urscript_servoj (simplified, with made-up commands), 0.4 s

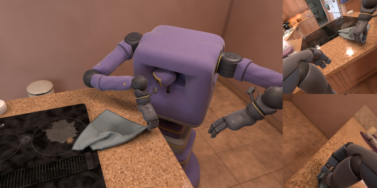R joints 75 23 -72 118 52 -77 39, 436 13 32, 1 1 -100, 64 76 1, 0, tips 16 30 105, 26 41 107, 7 41 107. L joints 95 74 -69 107 114 -73 -5, 460 305 166, -18 -19 -97, -71 70 0, 83, tips 17 11 104, 26 -92 107, 7 -92 107. Torso joints 302. Camera 1125 265 732, -74 -33 -58, -43 90 3
right: servoj([1.3117, 0.4057, -1.2626, 2.0584, 0.8990, -1.3444, 0.6728])
right: rq_move(255)
right: set_thumb([0.016, 0.030, 0.105])
right: set_index([0.026, 0.041, 0.107])
right: set_middle([0.007, 0.041, 0.107])
left: servoj([1.6551, 1.2848, -1.2064, 1.8688, 1.9849, -1.2660, -0.0953])
left: rq_move(0)
left: set_thumb([0.017, 0.011, 0.104])
left: set_index([0.026, -0.092, 0.107])
left: set_middle([0.007, -0.092, 0.107])
set_torso([0.302])

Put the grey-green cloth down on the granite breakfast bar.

right: servoj([1.3404, 0.4065, -1.2362, 2.0693, 0.9384, -1.3722, 0.6744])
right: rq_move(163)
right: set_thumb([0.017, 0.016, 0.106])
right: set_index([0.026, 0.063, 0.106])
right: set_middle([0.007, 0.065, 0.107])
left: servoj([1.6475, 1.2861, -1.2091, 1.8770, 1.9799, -1.2552, -0.0932])
left: rq_move(107)
left: set_thumb([0.017, -0.011, 0.106])
left: set_index([0.026, -0.071, 0.107])
left: set_middle([0.007, -0.071, 0.107])
